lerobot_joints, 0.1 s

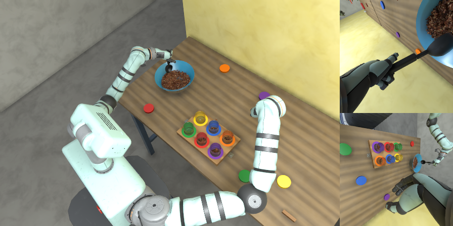R joints 82 54 -41 77 120 -104 -50, 618 -214 328, 61 -20 -77, -23 88 -41, 26, tips 13 20 104, 17 59 105, 4 59 105. L joints 34 40 12 92 70 -65 -77, 645 410 244, 86 39 -34, -39 92 8, 0, tips 55 -80 66, 19 -34 51, 4 -35 46. Torso joints 266. Base. Camera 58 -500 1292, 26 49 -83, 76 -63 -13
{"right_j1.pos": 82.3, "right_j2.pos": 53.7, "right_j3.pos": -40.7, "right_j4.pos": 76.7, "right_j5.pos": 119.9, "right_j6.pos": -104.3, "right_j7.pos": -50.4, "right_grip.pos": 33, "right_thumb_x.pos": 12.6, "right_thumb_y.pos": 20.0, "right_thumb_z.pos": 104.2, "right_index_x.pos": 17.3, "right_index_y.pos": 58.9, "right_index_z.pos": 105.2, "right_middle_x.pos": 3.9, "right_middle_y.pos": 59.1, "right_middle_z.pos": 104.8, "left_j1.pos": 33.9, "left_j2.pos": 39.6, "left_j3.pos": 12.2, "left_j4.pos": 91.8, "left_j5.pos": 70.5, "left_j6.pos": -65.1, "left_j7.pos": -77.3, "left_grip.pos": 0, "left_thumb_x.pos": 55.2, "left_thumb_y.pos": -80.5, "left_thumb_z.pos": 66.5, "left_index_x.pos": 18.9, "left_index_y.pos": -34.0, "left_index_z.pos": 50.8, "left_middle_x.pos": 4.4, "left_middle_y.pos": -35.4, "left_middle_z.pos": 46.2, "t1.pos": 265.8, "forward.pos": 0.0, "left.pos": 0.0, "turn_left.pos": 0.0}

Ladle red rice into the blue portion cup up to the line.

{"right_j1.pos": 82.2, "right_j2.pos": 53.7, "right_j3.pos": -40.7, "right_j4.pos": 76.7, "right_j5.pos": 119.8, "right_j6.pos": -104.2, "right_j7.pos": -50.5, "right_grip.pos": 32, "right_thumb_x.pos": 12.2, "right_thumb_y.pos": 20.1, "right_thumb_z.pos": 104.6, "right_index_x.pos": 17.3, "right_index_y.pos": 58.9, "right_index_z.pos": 105.3, "right_middle_x.pos": 3.9, "right_middle_y.pos": 58.9, "right_middle_z.pos": 104.8, "left_j1.pos": 34.9, "left_j2.pos": 41.3, "left_j3.pos": 15.3, "left_j4.pos": 85.4, "left_j5.pos": 70.9, "left_j6.pos": -63.7, "left_j7.pos": -79.0, "left_grip.pos": 0, "left_thumb_x.pos": 54.3, "left_thumb_y.pos": -80.3, "left_thumb_z.pos": 67.4, "left_index_x.pos": 19.5, "left_index_y.pos": -35.7, "left_index_z.pos": 47.7, "left_middle_x.pos": 4.4, "left_middle_y.pos": -39.2, "left_middle_z.pos": 44.1, "t1.pos": 266.2, "forward.pos": 0.1, "left.pos": 0.1, "turn_left.pos": 0.0}
